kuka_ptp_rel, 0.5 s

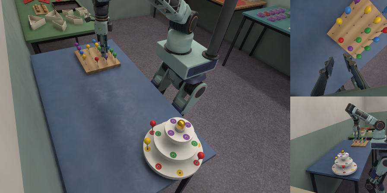R joints -21 54 -77 121 63 63 -57, 357 -242 156, 1 0 -100, -54 -84 -1, 40. Torso joints 382. Base. Camera 648 637 701, -40 -59 -70, -86 51 7

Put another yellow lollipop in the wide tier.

PTP_REL {A1 21.27, A2 5.13, A3 5.47, A4 -14.98, A5 0.10, A6 4.13, A7 -6.25}
